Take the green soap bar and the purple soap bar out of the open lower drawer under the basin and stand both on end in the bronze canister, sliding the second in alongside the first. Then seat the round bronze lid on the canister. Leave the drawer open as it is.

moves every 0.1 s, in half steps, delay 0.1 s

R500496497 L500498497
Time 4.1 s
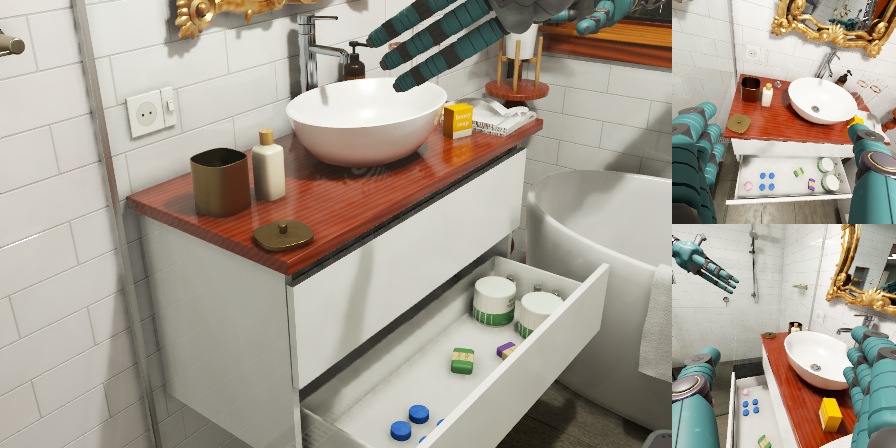C526 R614576655414507450449493586202t500381732i537616735m500616735r463616735e732482644 L539556526447550568568477570201t500620732i537383734m500383734r463383734e640422430

R500502497 L500502497
R500514497e497522502 L500516497e492520503
R500532497e498540501 L502534496e494538502
R502546496e498554504 L502548496e490548503
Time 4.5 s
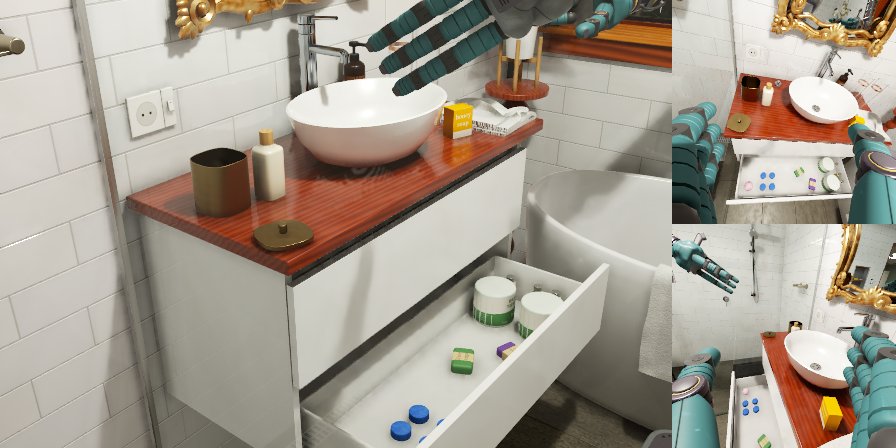C526 R614578655414508449449492586202t500381732i537616735m500616735r463616735e732484644 L539559526447551568568477570201t500620732i537383734m500383734r463383734e640423430

R502546499e496556505 L502546499e484546505
R502544499e496552505 L500544497e486544505
R500540497e497548502 L502540496e492542503
R502532496e497542500 L502532496e500542500
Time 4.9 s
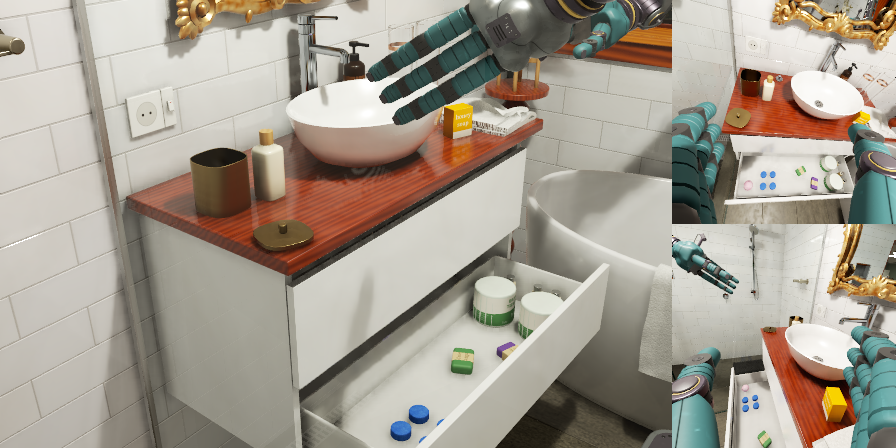C526 R614589655414507449449493586202t500381732i537616735m500616735r463616735e732494645 L539570526447550568568477570201t500620732i537383734m500383734r463383734e638433430

R502520496e499530496 L502518499e510536497
L500504497
hold
hold
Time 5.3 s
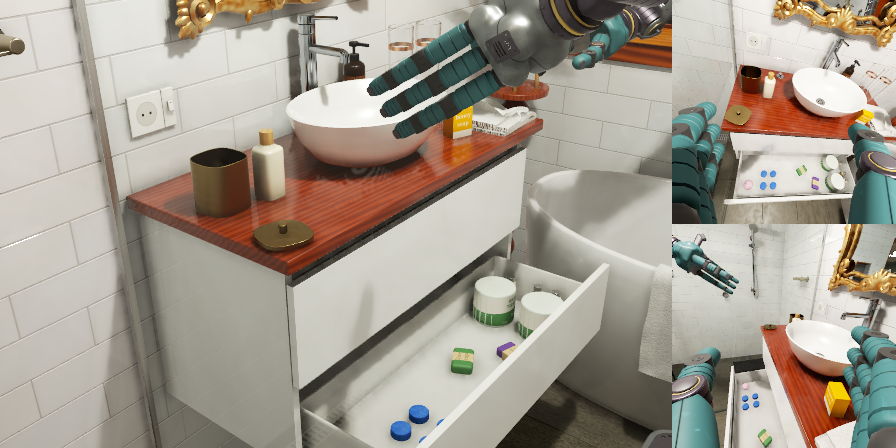C526 R614593655414507450449493586202t500381732i537616735m500616735r463616735e732500644 L539573526447550568568477570201t500620732i537383734m500383734r463383734e641440430

hold
hold
hold
L502498496
hold
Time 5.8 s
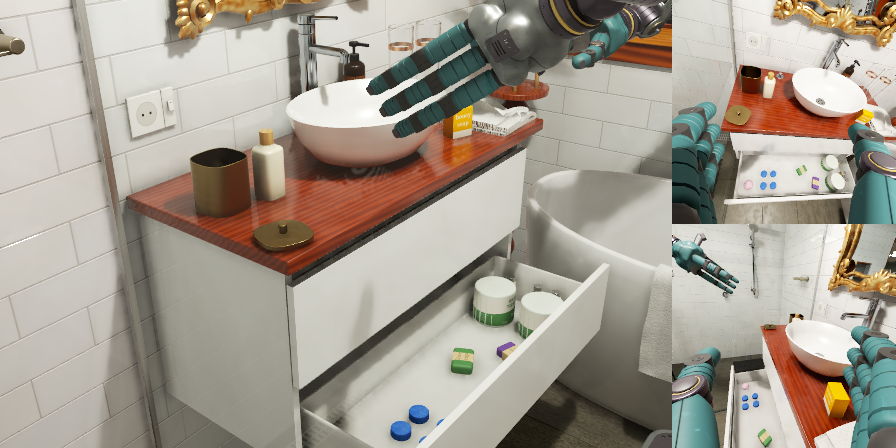C526 R614593655414507449449493586202t500381732i537616735m500616735r463616735e732500644 L539574526447550568568477570201t500620732i537383734m500383734r463383734e641440430

Le491504494
hold
R500496497
hold
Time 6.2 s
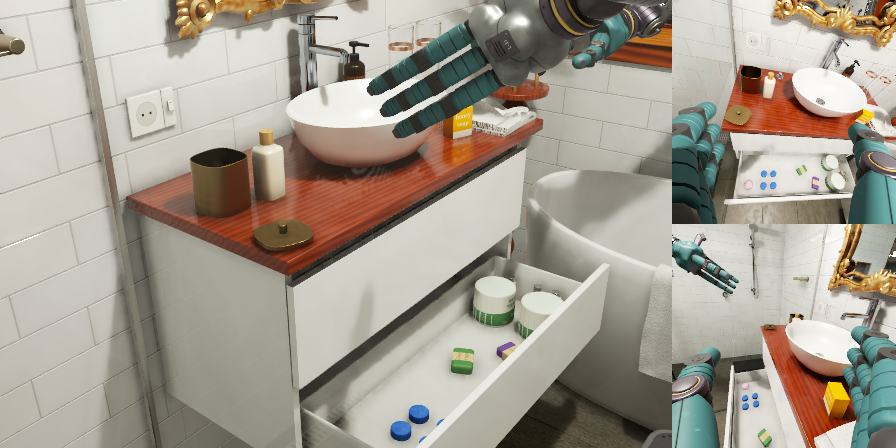C526 R614593655414507449449493586202t500381732i537616735m500616735r463616735e732500644 L539574526447550568568477570201t500620732i537383734m500383734r463383734e640440429

Le491504494
hold
hold
Le492504496
